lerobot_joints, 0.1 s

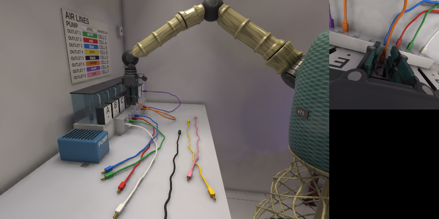R joints 132 21 10 79 -27 -56 16, 871 -374 125, 0 0 -100, 15 99 0, 28. Torso joints 529. Base. Camera 690 628 379, 0 -96 -29, -100 0 1
{"j1.pos": 132.2, "j2.pos": 21.4, "j3.pos": 10.5, "j4.pos": 79.4, "j5.pos": -27.2, "j6.pos": -56.3, "j7.pos": 15.8, "grip.pos": 25, "t1.pos": 529.0, "forward.pos": 0.0, "left.pos": 0.0, "turn_left.pos": 0.0}

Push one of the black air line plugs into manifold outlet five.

{"j1.pos": 132.5, "j2.pos": 21.5, "j3.pos": 10.3, "j4.pos": 79.8, "j5.pos": -27.3, "j6.pos": -55.9, "j7.pos": 16.0, "grip.pos": 26, "t1.pos": 529.1, "forward.pos": 0.0, "left.pos": 0.0, "turn_left.pos": 0.0}
